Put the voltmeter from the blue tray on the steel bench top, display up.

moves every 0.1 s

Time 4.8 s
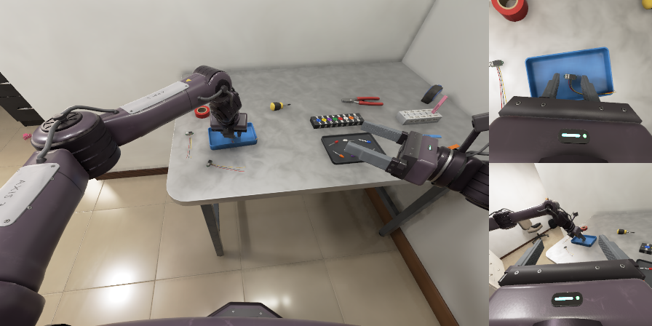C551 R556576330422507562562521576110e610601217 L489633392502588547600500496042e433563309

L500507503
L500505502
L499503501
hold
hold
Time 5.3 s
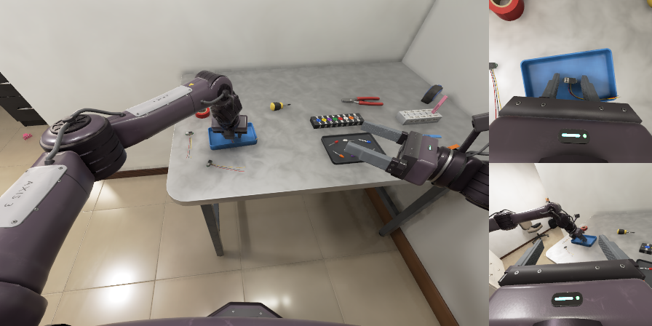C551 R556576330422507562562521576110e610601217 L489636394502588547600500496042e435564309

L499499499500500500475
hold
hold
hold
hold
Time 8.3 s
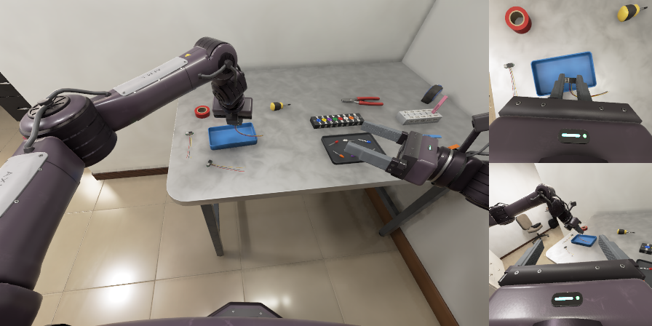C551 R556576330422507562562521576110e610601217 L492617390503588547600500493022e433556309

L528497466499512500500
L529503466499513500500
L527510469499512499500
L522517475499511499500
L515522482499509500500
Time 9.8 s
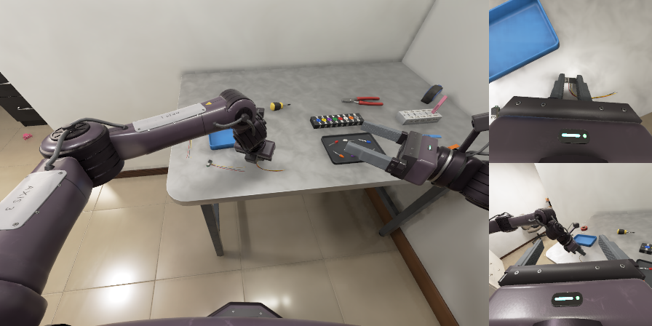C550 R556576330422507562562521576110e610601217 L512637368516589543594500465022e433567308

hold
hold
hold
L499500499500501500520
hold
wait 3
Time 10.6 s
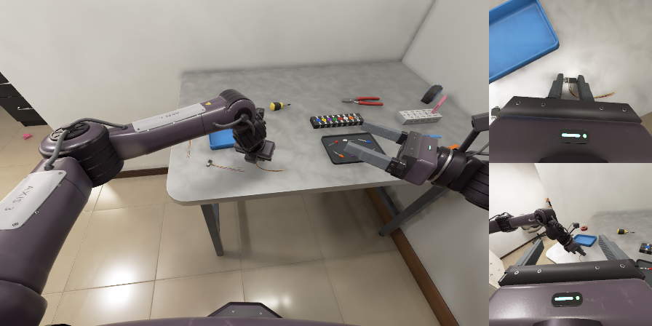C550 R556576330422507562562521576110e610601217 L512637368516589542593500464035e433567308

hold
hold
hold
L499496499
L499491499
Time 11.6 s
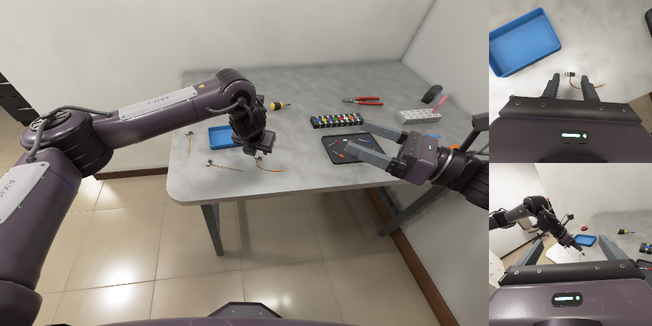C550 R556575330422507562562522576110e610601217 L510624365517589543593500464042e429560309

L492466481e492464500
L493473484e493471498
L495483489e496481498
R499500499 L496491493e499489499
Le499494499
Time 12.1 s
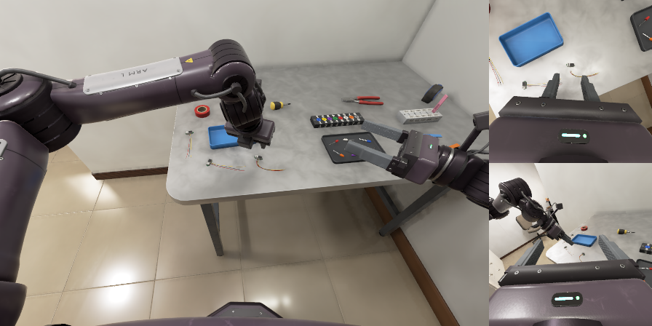C550 R556575330422507562562522576110e611601217 L507609357516589543593500464042e426545308

hold
hold
hold
hold
hold
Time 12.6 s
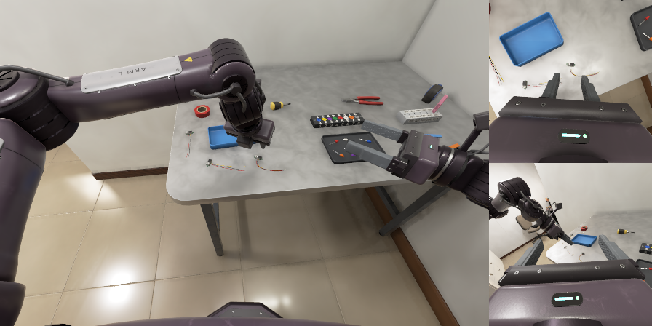C550 R556575330422507562562521576110e611601217 L507609357516589543593500464042e425545308

hold
hold
hold
hold
hold
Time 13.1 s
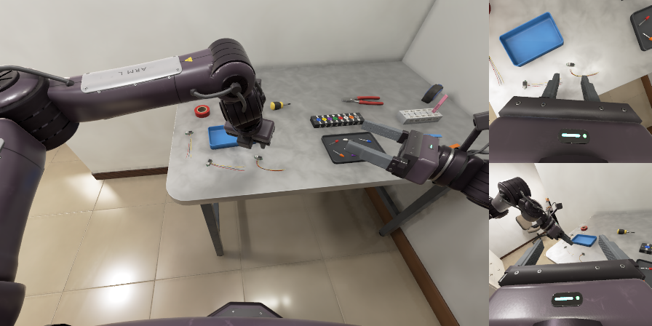C550 R556575330422507562562521576110e610601217 L507609357516589542593500464042e425545308

done
